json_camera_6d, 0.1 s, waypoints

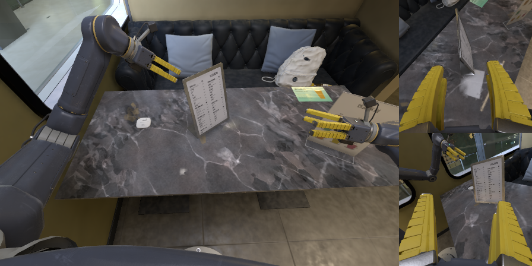R 361 -42 598, -93 -24 28, 36 -37 86, 110. L -111 -227 664, 63 16 76, 60 51 -61, 81. Camera 729, 0 -63 -77
{"right": {"position": [0.361, -0.042, 0.598], "rotation": [0.097, -0.898, -0.430, 0.356, -0.372, 0.857], "gripper": 0.110}, "left": {"position": [-0.111, -0.227, 0.664], "rotation": [0.490, -0.843, -0.222, 0.604, 0.512, -0.610], "gripper": 0.081}}

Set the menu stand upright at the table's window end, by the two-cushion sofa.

{"right": {"position": [0.361, -0.042, 0.598], "rotation": [0.097, -0.898, -0.430, 0.357, -0.371, 0.857], "gripper": 0.110}, "left": {"position": [-0.077, -0.263, 0.690], "rotation": [0.537, -0.836, -0.115, 0.624, 0.485, -0.613], "gripper": 0.075}}
